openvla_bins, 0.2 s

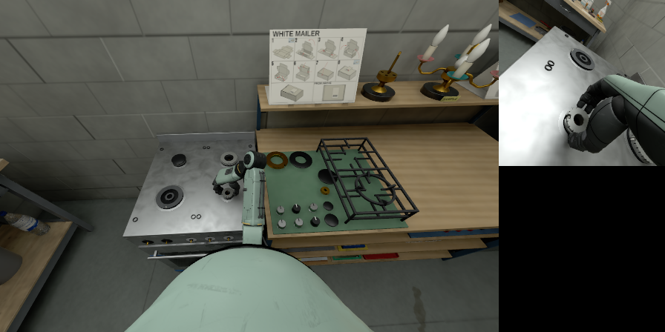R -104 123 851, -1 64 77, -98 -16 13, 54, tips 20 20 149, 31 93 150, 7 92 150, -13 51 67. Base. Head -1 50. Camera 1641, 0 -64 -77

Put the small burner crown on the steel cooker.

142 114 112 133 130 134 125 128 128 128 128 128 128 128 128 128 128 128 129 128 128 128 128 128
